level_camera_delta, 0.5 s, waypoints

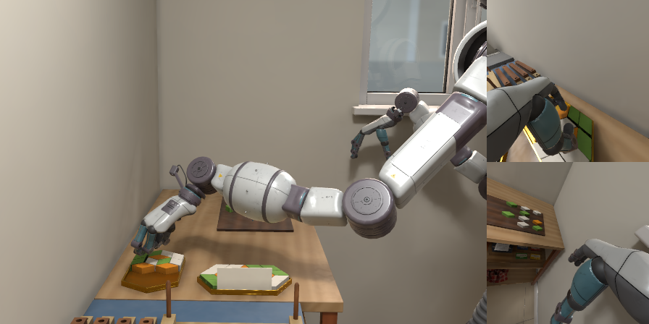R 502 380 2019, 0 100 1, -83 0 56, 119, tips 21 -14 152, 30 130 154, 6 130 155. L -243 517 1334, -31 93 20, 52 -1 86, 19, tips 24 -30 133, 25 -86 136, 9 -54 87. Base. Camera 1384, 0 20 98, 100 -1 0

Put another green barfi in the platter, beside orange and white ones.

R500500500t500500500 L568501672501520500501t500500500i500500500m500500505
